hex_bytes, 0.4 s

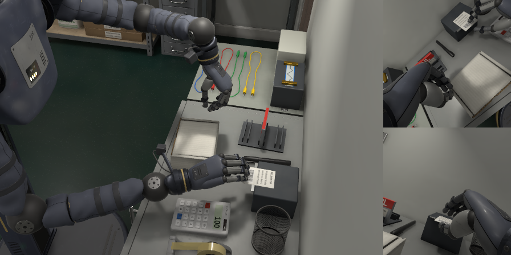R 124 788 710, 81 49 33, 55 -83 -12, 23, tips 15 28 124, 21 66 126, 4 66 126, -12 67 122, -28 69 109. L 52 750 925, -32 95 1, -88 -30 38, 2, tips 15 -39 123, 21 -56 125, 4 -57 125, -13 -59 122, -27 -60 109. Camera 883, 0 67 74, 100 0 0

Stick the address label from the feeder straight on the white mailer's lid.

7CA7AC84B800800800BF48008008008008008008008008008008008008008008007E37EB7DE7D9809816ED9800800800800800800800800800800800800800800800
